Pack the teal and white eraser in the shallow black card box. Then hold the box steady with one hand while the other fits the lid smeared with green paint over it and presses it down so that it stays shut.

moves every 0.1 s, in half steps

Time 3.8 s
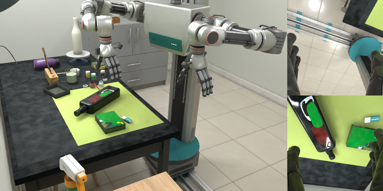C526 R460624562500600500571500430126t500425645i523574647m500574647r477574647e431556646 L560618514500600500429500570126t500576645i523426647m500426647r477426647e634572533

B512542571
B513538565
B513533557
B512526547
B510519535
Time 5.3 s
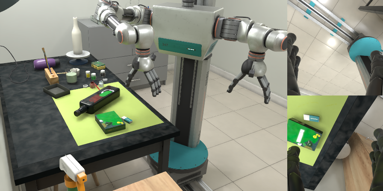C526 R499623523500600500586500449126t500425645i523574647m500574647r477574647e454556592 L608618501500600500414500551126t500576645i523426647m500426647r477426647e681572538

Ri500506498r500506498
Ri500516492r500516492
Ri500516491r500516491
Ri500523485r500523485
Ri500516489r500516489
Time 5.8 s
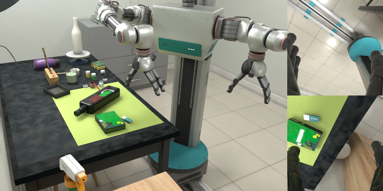C526 R499623523500600500586500449126t500425645i523595635m500574647r477595635e454556592 L608618501500600500414500551126t500576645i523426647m500426647r477426647e681572538

Ri500512491r500512491
hold
hold
R492516510500504500500t500503500m500497500 L496502501507488504500
R487536521500508500500t500509500m500491500 L492504504516472510500
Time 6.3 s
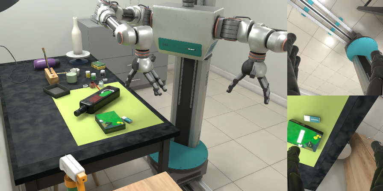C526 R498626525500600500585500448126t500426645i523603629m500572647r477603629e453556593 L607618501497600504411496545126t500576645i523426647m500426647r477426647e681572538

R477556532500510500500t500512500m500488500 L487506506524456516500
R471570543500514500500t500511500m500489500 L483506507533444522500
R466582550500516500500t500509499m500489499 L480508510538436525500
R466586552501518498500t500507500m500489500 L479510512540432524500
R466582550501516498500t500506500m500496500 L479510512546430520500
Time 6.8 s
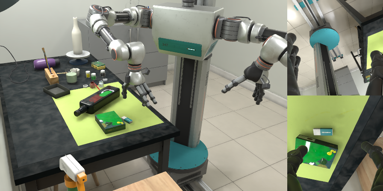C526 R490647537500600500577500436096t500440645i523603629m500554647r477603629e442564599 L601620504469591527405472484126t500576645i523426647m500426647r477426647e683575541

R471570543500514500500t500506500m500496500 L479510512552432513500
R478552533502510501500t500504500m500499500 L479514512556434510500
R485536520502508501500t500497500i500498502m500495500r500498502 L479516512558436509500
R492518510t500498500i500499500m500498500r500499500 L481518513559438505500
Rt500503499m500499500 L479518512561440501500
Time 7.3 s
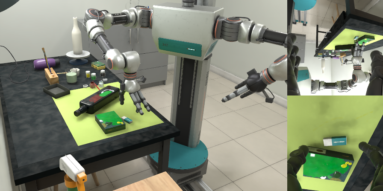C526 R485657543500600500572500430091t500442646i523601631m500551647r477601631e437569603 L595624508440568543438495422126t500576645i523426647m500426647r477426647e686578544

Rt500504500m500497500 L478520514566444499500
Ri500500499r500500499 L478522514568448498500
Rt500501500i500504496m500501500r500504496 L478524514569448496500
Rt500502500m500502500 L480524515569448496500
L480526515570454492500
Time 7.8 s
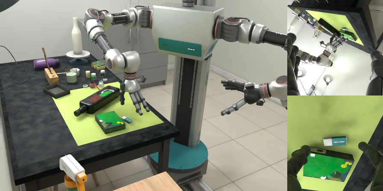C526 R485657543500600500572500430086t500446645i523597634m500550647r477597634e437569603 L589629511422544544479547415126t500576645i523426647m500426647r477426647e688581546

L480526515573458491500
L478528514575460489500
L478530516577462490500
L478532516578462488500
L480532516576464487500
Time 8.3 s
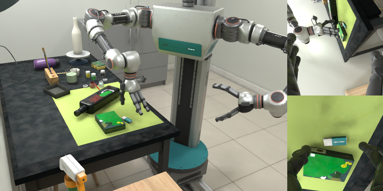C526 R485657543500600500572500430086t500447645i523598633m500551647r477598633e437569603 L582637515409522535513596475126t500576645i523426647m500426647r477426647e688584547

L480532515576468487500e499502496
L480532515578470486500
L478532514580470487500
L478536516580470487500
L478536516578472486500
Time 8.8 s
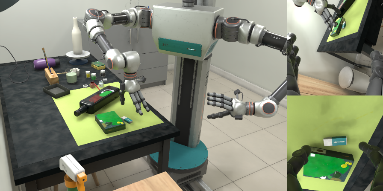C526 R485657543500600500572500430086t500447645i523598633m500551647r477598633e437569603 L576646519403512520521582553126t500576645i523426647m500426647r477426647e687586546

L478538516579474484500
L478538516581476485500
L478536514580476487500
L481534513572478486500
L483530513563482487500
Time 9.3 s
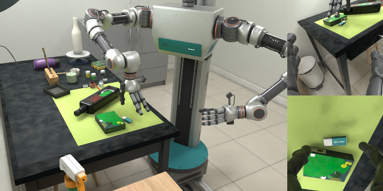C526 R485657543500600500572500430086t500447645i523598633m500551647r477598633e437569603 L570656522401515508511521597126t500576645i523426647m500426647r477426647e685589544

L486522510547486491500
L492516506532490494500
L497508503516494497500
hold
hold
hold
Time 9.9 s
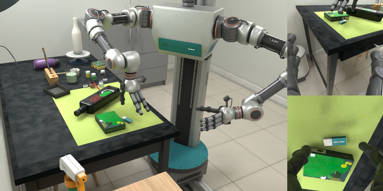C526 R486657543500600500572500430086t500447645i523598633m500551647r477598633e437569603 L569659523402517505505500600126t500576645i523426647m500426647r477426647e684590543

Li500495498r500495498
Li500487494r500487494
Li500477487r500477487
hold
Li500484489r500484489
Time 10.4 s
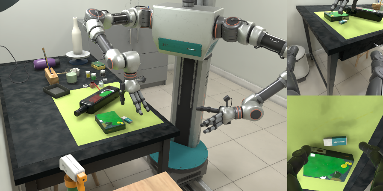C526 R485657543500600500572500430086t500447645i523598633m500551647r477598633e437569603 L569659523402517505505500600126t500576645i523405635m500426647r477405635e684590543

Li500491492r500491492
Li500494495r500494495
hold
R499502497t500503500m500498500
R491516490498500499500t500505500m500495500
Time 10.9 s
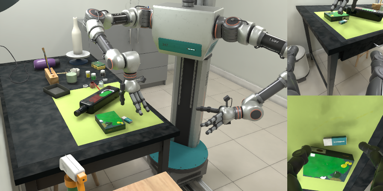C526 R485658543500600500572500430084t500448645i523598633m500550647r477598633e437569603 L569659523402517505505500600126t500576645i523397629m500426647r477397629e684590543

R484532484499500497500
R484548484499500497500m500495500 L498500499
R487556487t500502500
R494548494t500502500
R498532499498500499500t500503500
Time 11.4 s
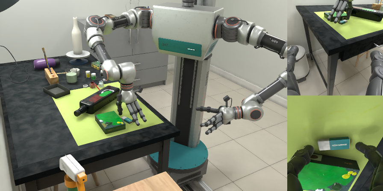C526 R482670539501600499572499430075t500452645i523598633m500545647r477598633e438578602 L568659523402517505505500600126t500576645i523397629m500426647r477397629e684590543

R500522500t500501500i500504496m500495500r500504496
R500518500i500505496m500500499r500505496
R500510500t500501500m500497500
Rm500502500
Rt500502500
Rm500502500
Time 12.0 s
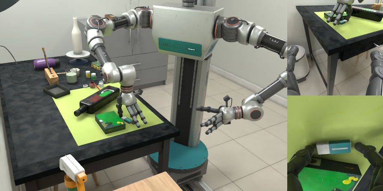C526 R482673540501600499572499430073t500453645i523602630m500544647r477602630e438580602 L569659523402517505505500600126t500576645i523397629m500426647r477397629e684590543

Rt500503500m500497500
R500502500t500505500m500495500
hold
R500500500m500495500
Rt500505500m500495500
Rt500505500m500495500
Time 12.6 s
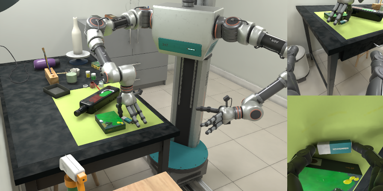C526 R482673540501600499572499430066t500455645i523602630m500538647r477602630e438580602 L568659523402517505505500600126t500576645i523397629m500426647r477397629e684590543

Rm500495500
Rt500505500m500495500
Rt500505500m500495500
Rt500502500m500497500
Rt500507499i500499500m500491498r500499500
Rt500511499i500496503m500485497r500496503
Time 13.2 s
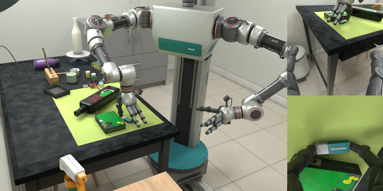C526 R482673540501600499572498430058t500457645i523600631m500533646r477600631e438580602 L568659523402517505505500600126t500576645i523397629m500426647r477397629e684590543

Rt500513499i500493506m500483496r500493506
R500498500t500513499i500494505m500483496r500494505
R497482501i500495503r500495503
R492460504i500496503m500483496r500496503
R489434509
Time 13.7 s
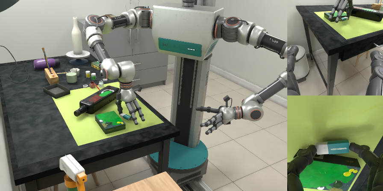C526 R481668540501600499572498430056t500458645i523591639m500532646r477591639e437577603 L568659523402517505505500600126t500576645i523397629m500426647r477397629e684590543

R483416513i500495503r500495503e480444523
R466414527i500498501r500498501 Le497492495
R446422541
R424450557i500498501r500498501
R408480568502498501500i500496502r500496502
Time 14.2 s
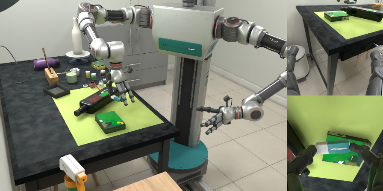C526 R469648549501600498572498430056t500458645i523588640m500532646r477588640e426564617 L569659523402517505505500600126t500576645i523397629m500426647r477397629e683589542

R399496574 L500500500
R399500576i500496502r500496502
R400500578i500496502r500496502
R401500576502498501500e466498600
R399500576
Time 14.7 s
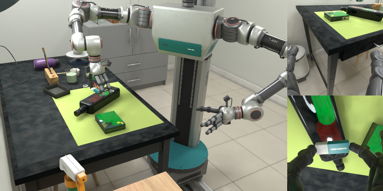C526 R439648572501600498573498432056t500458645i523581644m500532646r477581644e413564645 L569659523402517505505500600126t500576645i523397629m500426647r477397629e683590542

R399500576i500497501r500497501
R399500576
R401502576500500500500
R401502576e497508585
R401500576
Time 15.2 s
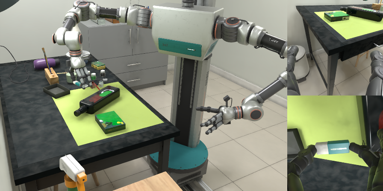C526 R414648591502600498573497432056t500458645i523579645m500532646r477579645e409568672 L569659523402517505505500600126t500576645i523397629m500426647r477397629e683590542

R401500574502498501500
R401502574
R407500570
R415504564
R427518554
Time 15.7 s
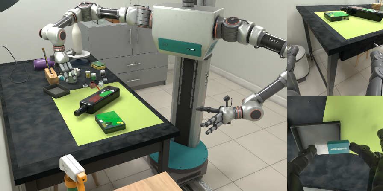C526 R386649613503600499574497433056t500458645i523579645m500532646r477579645e411572689 L569659523402517505505500600126t500576645i523397629m500426647r477397629e683589542

R441532544
R458536530
R475528519
R489516509
R497504501499500502500
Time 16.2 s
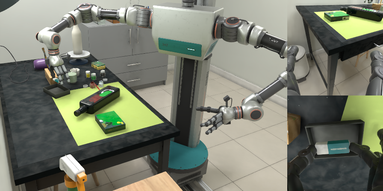C526 R377656619502600499574498433056t500458645i523579645m500532646r477579645e411574691 L569659523402517505505500600126t500576645i523397629m500426647r477397629e683589542

hold
hold
R496512492
R492528487e496500475
R489542484e493502464
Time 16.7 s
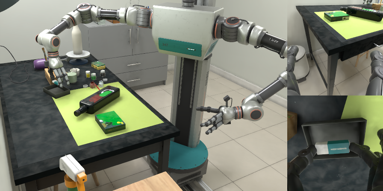C526 R376660617502600499574498433056t500458645i523579645m500532646r477579645e410574689 L569659523402517505505500600126t500576645i523397629m500426647r477397629e683589542

R489548482499500502500
R493546489
R499540497
R500530500
R500522500
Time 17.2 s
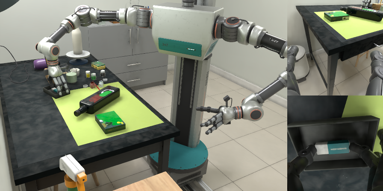C526 R375671615501600499574498433056t500458645i523579645m500532646r477579645e409577682 L569659523402517505505500600126t500576645i523397629m500426647r477397629e683589542

R500512500
hold
hold
Rt500510499i500499500m500487497r500499500
Rt500503500m500496500
Rt500499500i500501500m500501500r500501500
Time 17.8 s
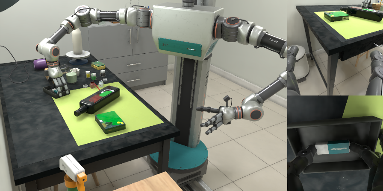C526 R375672615501600499574498433058t500457645i523578645m500533647r477578645e409578682 L569659523402517505505500600126t500576645i523397629m500426647r477397629e683589542

Rt500498500i500501500m500501500r500501500
Rt500498500m500501500
Rt500497500m500502500
Rt500495500i500504498m500506500r500504498
Rt500495500i500513492m500508500r500513492
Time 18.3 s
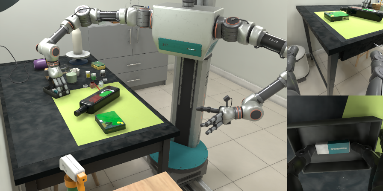C526 R375672615501600499574498433066t500453645i523580644m500537647r477580644e409578682 L569659523402517505505500600126t500576645i523397629m500426647r477397629e683589542

R500498500t500498500i500516491r500516491
R500484500t500501500i500516490r500516490
R502468501500498500500t500503500i500512491r500512491
R502462501500486500500t500504500i500507494r500507494
R500466500502472501500i500505496r500505496
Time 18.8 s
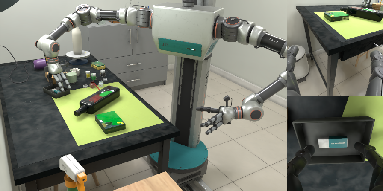C526 R375665615501600499579499438070t500454645i523600631m500542647r477600631e410576684 L569659523402517505505500600126t500576645i523397629m500426647r477397629e683589542

R498478499500456500500i500503497r500503497
R500488500500444500500
R499494502502438501500
R499494502502438501500i500501499r500501499
R499492502500438500500e501494503
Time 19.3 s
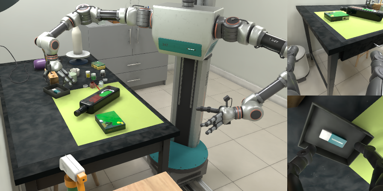C526 R375662615501600500599499489069t500456645i523602629m500542647r477602629e410576685 L569659523402517505505500600126t500576645i523397629m500426647r477397629e683589542

R499492502500438500500e501494503
R500494500499438502500e501498498
R500496500499438502500
R500494500500440500500
R502494501500440500500
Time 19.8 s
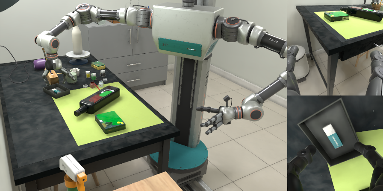C526 R375660616500600500589500546069t500456645i523603629m500542647r477603629e410575686 L569659523402517505505500600126t500576645i523397629m500426647r477397629e683589542

R500496500500446500500
R499496502500454500500
R500496500500466500500
R500498500500478500500
R500500500500488500500
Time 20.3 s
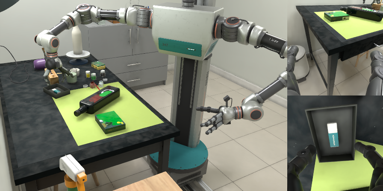C526 R375659616500600500569500573069t500456645i523603629m500542647r477603629e410575687 L569659523402517505505500600126t500576645i523397629m500426647r477397629e683589542

hold
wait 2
Rt500495502i500496504m500505501r500496504
Rt500485503i500487510m500514502r500487510
Rt500476502i500478515m500525501r500478515
Rt500474499i500476514m500526499r500477514
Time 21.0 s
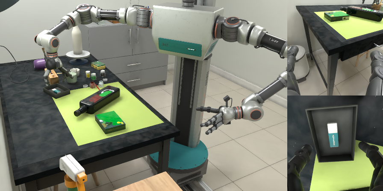C526 R375659616500600500568500574093t500444648i523592637m500555649r477592637e410575687 L569659523402517505505500600126t500576645i523397629m500426647r477397629e683589542

Ri500482509r500482509
Rt500488497m500509498
hold
Rt500497499
R500502500t500502500i500496501m500498500r500496501
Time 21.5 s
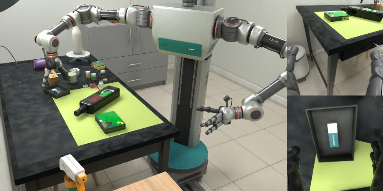C526 R375659616500600500568500574126t500425645i523574646m500573647r477574646e410575687 L569659523402517505505500600126t500576645i523397629m500426647r477397629e683589542

R500514500t500505500i500494501m500495500r500494501
R502528501501500503500i500494500r500494500
R502538501t500503500i500496500m500496500r500496500e497504491
R500542500t500503499i500496499m500496499r500496499e498504487
R500538500i500496500m500496500r500496500
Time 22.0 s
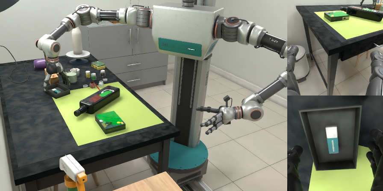C526 R375667616499600500568500574119t500430646i523567647m500567647r477567647e410576684 L569659523402517505505500600126t500576645i523397629m500426647r477397629e683589542

R499528502t500503500i500495500m500496500r500496500
R500514500t500503500i500495500m500495500r500495500
Rt500504500i500495500r500495500
Ri500495500m500496500r500495500
Rt500504500i500495500m500496500r500495500
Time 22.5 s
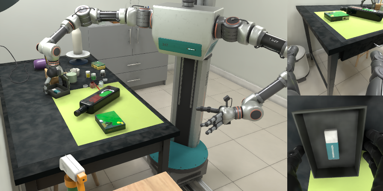C526 R375671616499600500568500574107t500435645i523560647m500560647r477560647e409578683 L569659523402517505505500600126t500576645i523397629m500426647r477397629e683589542

Rt500503500i500495500m500496500r500495500
Rt500504500i500495500m500495500r500495500
Rt500504500i500495500m500495500r500495500
Rt500504500i500495500m500495500r500495500
Rt500504500i500495500m500495500r500495500
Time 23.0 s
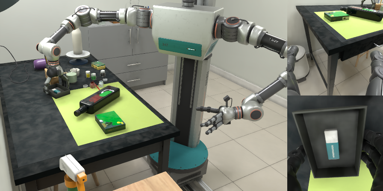C526 R375671616499600500568500574095t500440645i523552646m500553647r477552647e409578683 L569659523402517505505500600126t500576645i523397629m500426647r477397629e683589542

Rt500500499i500495500m500495500r500495500
Ri500500501m500495500r500499500
Rt500505500i500499500m500499500r500499500
Rt500513501i500496500m500498500r500497500
Rt500519501i500492500m500495500r500493500
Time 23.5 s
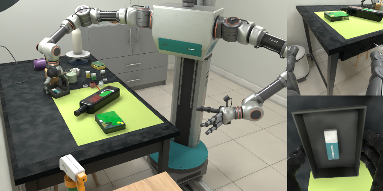C526 R375671616499600500568500574093t500441645i523551647m500551647r477551646e409578683 L569659523402517505505500600126t500576645i523397629m500426647r477397629e683589542

Rt500519501i500491500m500492500r500491500
Rt500519501i500488500m500489500r500489500
Rr500488500
hold
R500496500r500489500
R503480499
R508460496
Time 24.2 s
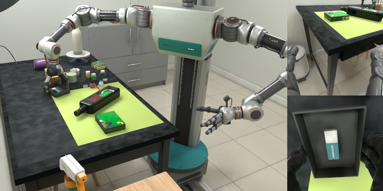C526 R376668616499600500567500574090t500442645i523550647m500550646r477550646e409577684 L569659523402517505505500600126t500576645i523397629m500426647r477397629e683589542

R513434494
R518416489
R537414477
R558424465
R579452453501492498500e499476485
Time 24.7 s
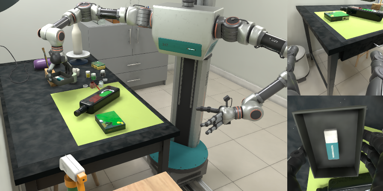C526 R386647609499600500567501574090t500442645i523550647m500550646r477550646e410572688 L569659523402517505505500600126t500576645i523397629m500426647r477397629e683589542

R595482443501482498500
R605496438501482498500
R608502435501484498500
R608504435501484498500
R608504437501484498500e498484430
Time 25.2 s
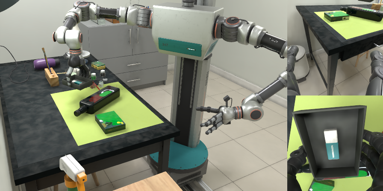C526 R415647592499600501554500584090t500442645i523550647m500550646r477550646e409568674 L569659523402517505505500600126t500576645i523397629m500426647r477397629e683589542

R608504437498484499500
R608502435498486499500
R608502437501486498500
R608504437501484498500
R608504437498484499500e526488397
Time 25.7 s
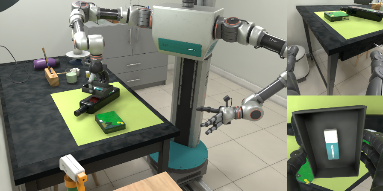C526 R445648575499600500541500591090t500442645i523550647m500550646r477550646e411566650 L569659523402517505505500600126t500576645i523397629m500426647r477397629e683590542

R608502437498484499500
R608500437499486497500
R608502437501486498500
R608504437500484500500
R608504437498484499500
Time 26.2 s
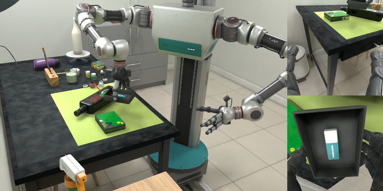C526 R475649558499600501528500596090t500442645i523550647m500550646r477550646e423565621 L569659523402517505505500600126t500576645i523397629m500426647r477397629e683589542

R608502437498486499500e566500410
R607502439498486499500
R608502437498484499500
R608504437499484497500
R605504438498484499500
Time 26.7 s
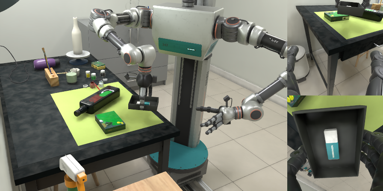C526 R505650540499600501513500599090t500442645i523550647m500550646r477550646e445568597 L569659523402517505505500600126t500576645i523397629m500426647r477397629e683590542

R598506442498484499500
R587518449498488499500
R576536456498492499500
R556554466
R537566477
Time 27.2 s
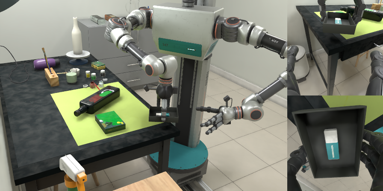C526 R526659528499600501505499600090t500442645i523550647m500550646r477550646e467576583 L569659523402517505505500600126t500576645i523397629m500426647r477397629e683590542

R522560486
R511546491
R504536495
R501530498
R498518499
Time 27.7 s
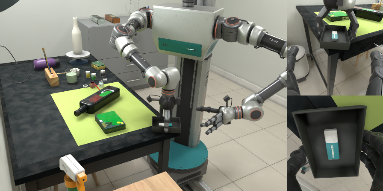C526 R529670526500600500505500600090t500442645i523550647m500550646r477550646e473584582 L569659523402517505505500600126t500576645i523397629m500426647r477397629e683590542

hold
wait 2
R500498500t500510501i500495500m500495500r500495500 Lt500495500m500505500
Rt500501500i500500501m500500501r500500501
R500496500t500499500i500501500m500501500r500501500 Lm500505500
Rt500498500i500501500m500502500r500501500 Lt500496500m500504500
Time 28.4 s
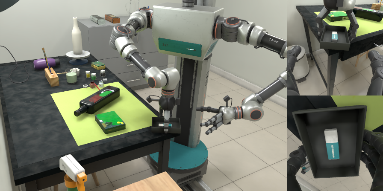C526 R528670526500600500505500600093t500441645i523552647m500552647r477552647e473585582 L569659523402517505505500600122t500571645i523397629m500431647r477397629e683590542

R500498500t500498500i500502500m500502500r500502500 Lt500496500m500504500
R500498500t500498500i500503500m500502500r500503500 Lt500499500m500501500
R500496500t500493500i500509500m500509500r500509500 Lt500499501i500502502m500503501r500502502
R500494500t500490500i500513500m500513500r500514500 Lt500500499i500501500m500499500r500501500
R500480500t500486500i500517500m500513501r500513501 Lt500499500i500501501m500503500r500501501
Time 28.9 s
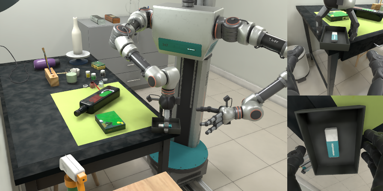C526 R528669526500600500505500600103t500436645i523557647m500557647r477557647e473584582 L569659523402517505505500600116t500569646i523398630m500435647r477398630e683590542

R500462500t500491500i500510500m500513500r500513500 Li500502501m500503500r500502501
R497440501i500508500m500509500r500508500 Lt500499500i500498498m500501500r500498498
R489428503500502500500t500498500 Lm500498499
R465438505500514500500r500502500e468454513 Le500498500
R440460509502526501500i500501500 L497502501
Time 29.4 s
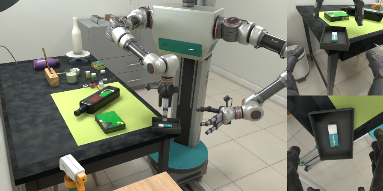C526 R525654527499600499510501600126t500425645i523574647m500574647r477574647e467574583 L569659523402517505505500600113t500567645i523398630m500436647r477398630e683589542

R414480511503538499500 L487510500i500499499r500499499
R394494513501548498500 L478520501
R385500516500550500500 L474526502
R384500518502550501500 L472528501501500498500
R385498516502550501500 L472528501
